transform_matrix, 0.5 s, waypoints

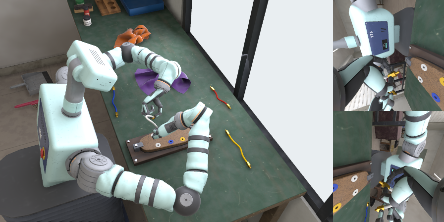R 401 -108 149, -17 72 -68, -97 -26 -2, 3, tips 17 27 90, 19 48 91, 5 38 53. L 406 -47 147, -12 -74 -66, 99 -8 -9, 2, tips 14 -28 91, 20 -48 92, 6 -38 53. Base. Camera 149 -820 1084, 25 62 -74, 93 -38 0
right matrix: 0.189 -0.967 -0.174 0.401 -0.650 -0.256 0.715 -0.108 -0.736 -0.022 -0.677 0.149; gripper: 0.003; thumb: 0.017 0.027 0.090; index: 0.019 0.048 0.091; middle: 0.005 0.038 0.053
left matrix: -0.008 0.993 -0.120 0.406 0.671 -0.083 -0.737 -0.047 -0.742 -0.086 -0.665 0.147; gripper: 0.002; thumb: 0.014 -0.028 0.091; index: 0.020 -0.048 0.092; middle: 0.006 -0.038 0.053
base: 0.000 0.000 0.000

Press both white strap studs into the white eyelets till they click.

right matrix: 0.257 -0.935 -0.243 0.402 -0.683 -0.354 0.639 -0.095 -0.683 0.002 -0.730 0.139; gripper: 0.000; thumb: 0.018 0.038 0.084; index: 0.018 0.038 0.086
left matrix: 0.002 1.000 -0.008 0.406 0.734 -0.007 -0.679 -0.058 -0.679 -0.004 -0.734 0.139; gripper: 0.000; thumb: 0.018 -0.040 0.084; index: 0.017 -0.037 0.086; middle: 0.006 -0.037 0.054
